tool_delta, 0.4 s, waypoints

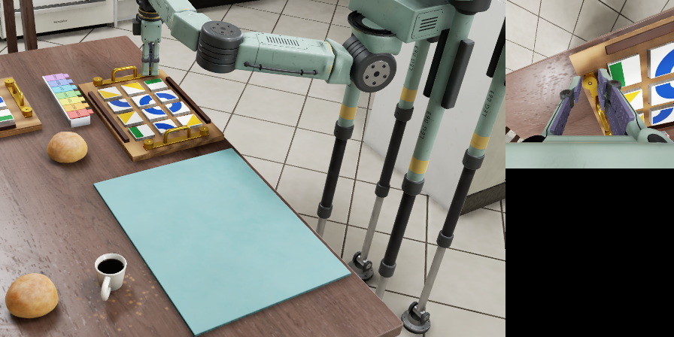R -183 939 1730, 0 100 0, 21 0 -98, 27. Base. Camera 986, 7 59 81, 99 -11 0

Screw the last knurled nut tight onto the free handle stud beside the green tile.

R499500500500500394500 B500500500
